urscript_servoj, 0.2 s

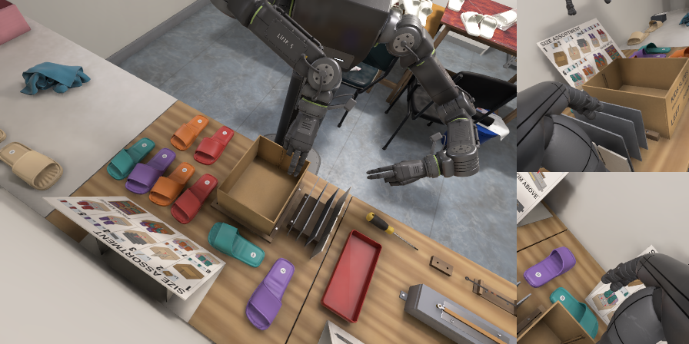R joints 115 11 -109 89 78 -69 83, 568 38 1141, 0 0 -100, 100 0 0, 81, tips 13 -11 103, 20 89 104, 5 90 105, -8 33 56, -18 32 50. L joints 6 60 2 104 109 -76 -28, 426 295 1025, -20 -44 -88, -68 70 -20, 81, tips 13 11 103, 20 -89 104, 5 -90 105, -8 -34 56, -18 -33 50. Torso joints 786. Base. Camera 978 17 1690, -51 -9 -86, -35 93 11
servoj([2.0154, 0.1857, -1.9048, 1.5545, 1.3635, -1.2043, 1.4414]) # right
rq_move(0) # right
set_thumb([0.013, -0.011, 0.103]) # right
set_index([0.020, 0.089, 0.104]) # right
set_middle([0.005, 0.090, 0.105]) # right
set_ring([-0.008, 0.033, 0.056]) # right
set_little([-0.018, 0.032, 0.050]) # right
servoj([0.1110, 1.0483, 0.0296, 1.8095, 1.9047, -1.3234, -0.4857]) # left
rq_move(0) # left
set_thumb([0.013, 0.011, 0.103]) # left
set_index([0.020, -0.089, 0.104]) # left
set_middle([0.005, -0.090, 0.105]) # left
set_ring([-0.008, -0.034, 0.056]) # left
set_little([-0.018, -0.033, 0.050]) # left
set_torso([0.786])
set_base([0.000, 0.000, 0.0000])

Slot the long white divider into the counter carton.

servoj([2.0157, 0.1861, -1.9041, 1.5547, 1.3648, -1.2045, 1.4405]) # right
set_thumb([0.013, -0.010, 0.103]) # right
set_ring([-0.009, 0.033, 0.056]) # right
servoj([0.4058, 0.9396, -0.3120, 1.6989, 1.9662, -1.3448, -0.6951]) # left
set_thumb([0.013, 0.010, 0.103]) # left
set_ring([-0.009, -0.033, 0.056]) # left
